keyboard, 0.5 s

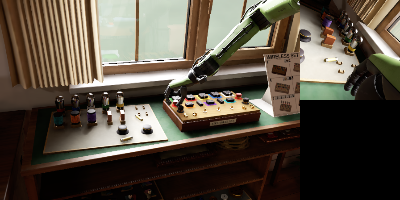R 122 488 1011, -10 99 3, -94 -10 34, 22, tips 15 31 123, 24 68 125, 6 68 125, -10 40 66. Base. Camera 569, 1 43 91, 100 -3 0

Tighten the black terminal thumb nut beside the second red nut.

> d18 s7 l2 z20 thumb -2 7 0
